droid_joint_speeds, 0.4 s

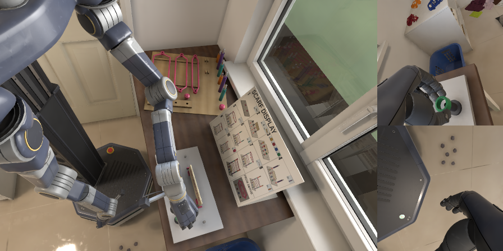R joints 70 1 -72 17 -10 -38 31, 66 -225 464, -81 12 -58, 50 -38 -78, 96, tips 15 -12 123, 21 106 124, 4 106 125, -13 107 122, -28 104 102. L joints -20 47 -61 56 23 -55 31, 463 -209 824, -3 3 -100, -75 67 4, 21, tips 15 -28 124, 21 -65 125, 4 -65 125, -12 -60 122, -28 -61 109. Torso joints 636. Base. Camera 425 -333 1656, -1 53 -85, 97 22 12

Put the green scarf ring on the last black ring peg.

[0.08, -0.03, 0.09, 0.02, -0.14, -0.01, -0.05, 0.00, 0.000, 0.000, 0.000, 0.000, 0.000, 0.000, 0.000, 0.000, 0.000, 0.000, 0.000, 0.000, 0.000, 0.000, 0.000, -0.06, -0.04, -0.01, -0.16, -0.05, 0.16, 0.02, 0.93, 0.000, 0.000, 0.000, 0.000, 0.000, 0.000, 0.000, 0.000, 0.000, 0.000, 0.000, 0.000, 0.000, 0.000, 0.000, -0.002, 0.000, 0.000, 0.000]
